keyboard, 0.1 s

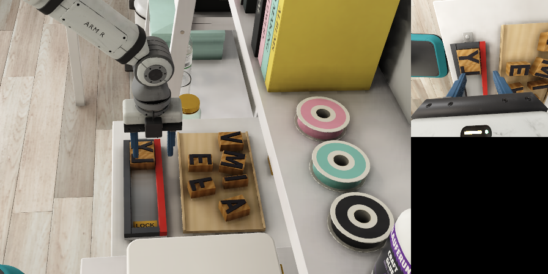R -55 832 812, 1 100 0, 99 -1 12, 59. Camera 893, 4 70 72, 100 -6 0

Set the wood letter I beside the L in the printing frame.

> d25 r1 s6 q1
